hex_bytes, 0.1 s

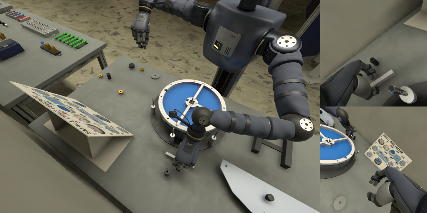R -73 399 700, 0 100 0, -38 0 -93, 24, tips 15 28 124, 24 66 126, 7 67 126, -10 41 66, -21 39 60. L 91 618 187, 0 100 0, 46 0 89, 24, tips 15 -27 125, 23 -66 126, 6 -66 125, -10 -40 66, -21 -40 59. Base. Camera 641, 1 80 60, 100 -1 0

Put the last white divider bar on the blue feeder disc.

800800800800800800C03800800800800800800800800800800800800800800800800800800800800800DBF8007F380080080080080080D800800800800800800800800800800
